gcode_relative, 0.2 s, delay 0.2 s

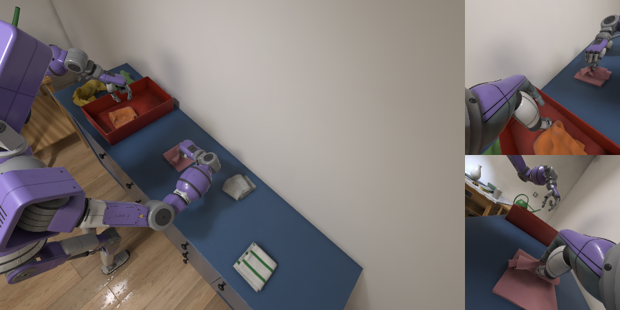R 556 -143 49, 1 45 -89, 4 89 45, 0, tips 15 36 125, 17 51 125, 7 45 63, -10 44 56. L 504 186 183, 1 -20 -98, -91 41 -9, 18, tips 15 -24 125, 15 -70 125, 7 -43 74, -10 -40 66. Base. Camera 180 -614 1000, 49 26 -83, 67 -73 16

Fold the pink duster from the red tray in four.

T1 G91 G1 X0.8 Y9.6 Z9.1 A-1.6 B-0.3 C0.0 S0.0
T2 G91 G1 X0.0 Y0.0 Z0.0 A0.0 B0.0 C0.0 S17.3
